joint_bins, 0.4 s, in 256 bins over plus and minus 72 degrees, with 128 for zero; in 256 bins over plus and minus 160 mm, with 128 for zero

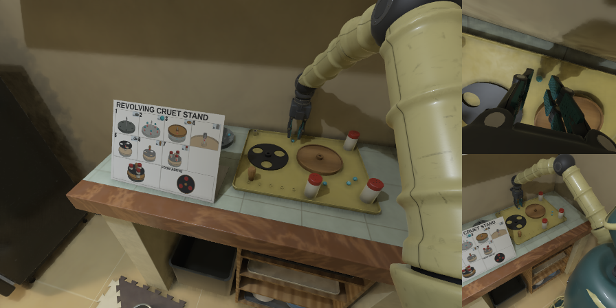R joints 127 14 -1 74 -9 -52 15, 896 -400 59, 0 1 -100, -38 -93 -1, 32. Torso joints 598. Base. Camera 135 -11 597, 76 -10 -64, -12 -99 0

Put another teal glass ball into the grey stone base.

128 128 128 128 128 129 128 72 128 128 128 128
